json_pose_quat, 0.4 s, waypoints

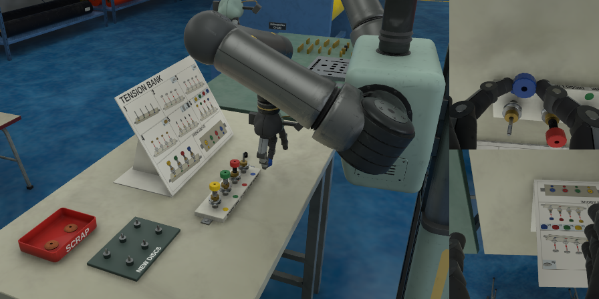R 528 -400 304, 0 0 -100, 0 100 0, 126, tips 0 -75 145, 23 74 147, 0 74 147, -23 74 147. L 330 -90 80, 0 -3 -100, 11 99 -3, 22, tips 0 21 145, 23 -87 141, 0 -18 147, -23 -87 140. Base. Camera 89 1028 701, 27 -84 -46, -95 -30 -1
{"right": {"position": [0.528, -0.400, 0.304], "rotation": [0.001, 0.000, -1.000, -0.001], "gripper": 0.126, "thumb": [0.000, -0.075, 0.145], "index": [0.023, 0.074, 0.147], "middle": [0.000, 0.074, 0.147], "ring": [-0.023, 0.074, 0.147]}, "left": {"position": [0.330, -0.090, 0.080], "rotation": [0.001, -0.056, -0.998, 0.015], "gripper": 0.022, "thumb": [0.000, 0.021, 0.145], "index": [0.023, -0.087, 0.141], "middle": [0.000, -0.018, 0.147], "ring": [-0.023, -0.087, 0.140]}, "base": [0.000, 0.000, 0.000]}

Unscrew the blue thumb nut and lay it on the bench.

{"right": {"rotation": [0.001, 0.000, -1.000, 0.000]}, "left": {"position": [0.330, -0.091, 0.028], "rotation": [0.002, -0.051, -0.999, 0.013], "gripper": 0.007, "thumb": [0.000, 0.015, 0.143], "index": [0.023, -0.087, 0.140], "middle": [0.000, -0.010, 0.144]}}
